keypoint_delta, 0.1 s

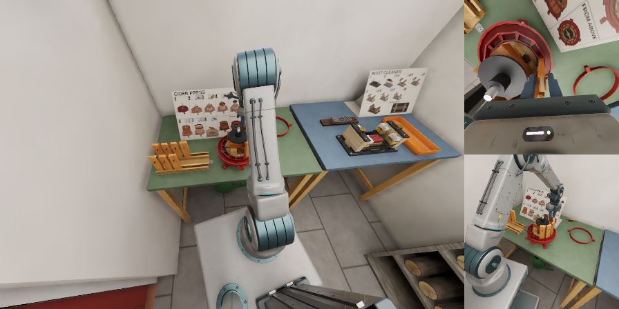R 65 583 659, 0 100 0, 39 0 92, 25. Base. Camera 763, 0 80 60, 100 0 0

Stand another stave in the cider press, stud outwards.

R501500500498500500498500500 B500500500
